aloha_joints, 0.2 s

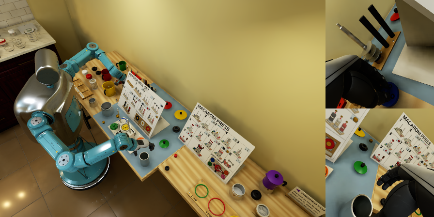R joints 92 48 -66 72 81 -68 -4, 653 -314 146, 0 0 -100, 90 43 0, 76, tips 15 1 125, 23 92 126, 6 92 125. L joints 105 71 -110 121 46 -61 74, 506 335 27, 1 0 -100, -98 -18 -1, 6, tips 15 -36 125, 24 -57 126, 6 -57 126. Torso joints 254. Base. Camera 771 -919 1199, 0 67 -75, 100 0 0
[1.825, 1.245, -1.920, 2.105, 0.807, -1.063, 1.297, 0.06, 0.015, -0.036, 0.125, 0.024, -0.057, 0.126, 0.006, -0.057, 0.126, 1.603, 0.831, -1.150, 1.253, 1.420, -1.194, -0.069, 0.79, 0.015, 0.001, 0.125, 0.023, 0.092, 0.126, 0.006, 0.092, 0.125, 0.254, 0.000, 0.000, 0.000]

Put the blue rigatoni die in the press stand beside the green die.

[1.825, 1.245, -1.920, 2.105, 0.807, -1.063, 1.296, 0.00, 0.016, -0.045, 0.122, 0.023, -0.054, 0.124, 0.006, -0.053, 0.124, 1.603, 0.831, -1.150, 1.253, 1.420, -1.194, -0.069, 0.79, 0.015, 0.002, 0.125, 0.023, 0.092, 0.126, 0.006, 0.092, 0.126, 0.254, 0.000, 0.000, 0.000]
